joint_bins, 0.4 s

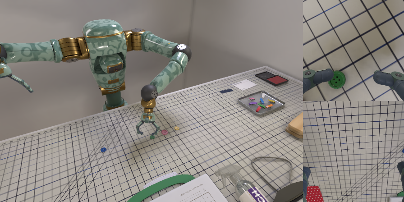R joints 131 72 -99 94 104 -115 -66, 343 -351 269, 0 0 -100, 0 100 0, 83, tips 0 -50 96, 0 49 97. L joints 93 31 -107 98 -113 52 -45, 465 29 25, 38 -25 -89, -54 -84 0, 35, tips 0 23 85, 0 -22 85. Torso joints 402. Camera 907 -146 560, -73 32 -60, 42 91 -2

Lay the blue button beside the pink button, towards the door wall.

128 128 128 128 128 128 128 255 128 128 128 128 128 128 129 79 132 106 131 135 140 100 128 128 128 128 128 128 128
